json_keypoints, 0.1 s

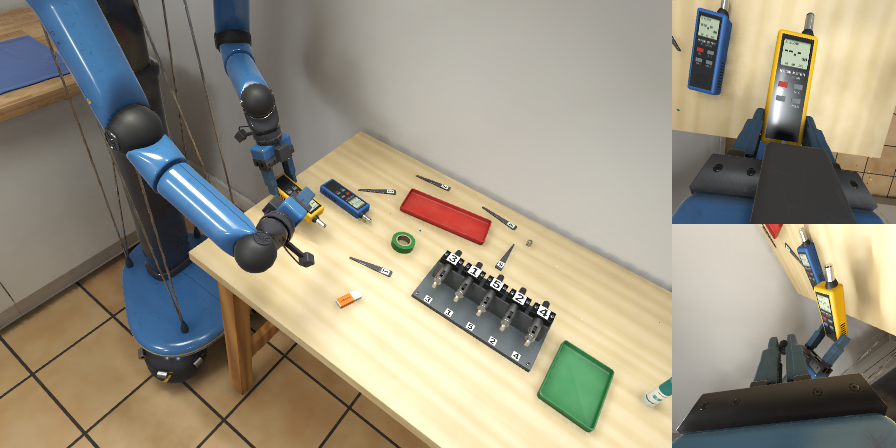R 505 -11 208, -25 95 -21, -40 -30 -87, 12. L 370 74 110, 35 3 -94, -4 -100 -4, 55. Base. Camera 916 -581 855, -34 61 -71, 80 59 11
{"right": {"points": [535.2, -124.4, 233.0, 511.6, -6.1, 222.1, 498.7, -15.7, 194.0]}, "left": {"points": [328.5, 71.1, 222.4, 368.9, 37.0, 108.4, 371.9, 111.5, 111.6]}, "base": [0.0, 0.0, 0.000]}

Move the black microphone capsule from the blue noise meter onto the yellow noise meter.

{"right": {"points": [535.3, -124.2, 232.8, 510.6, -6.8, 219.5, 499.8, -14.8, 196.2]}, "left": {"points": [356.5, 112.9, 237.2, 376.6, 74.0, 120.9, 395.0, 135.8, 121.3]}, "base": [0.1, 0.0, 0.000]}
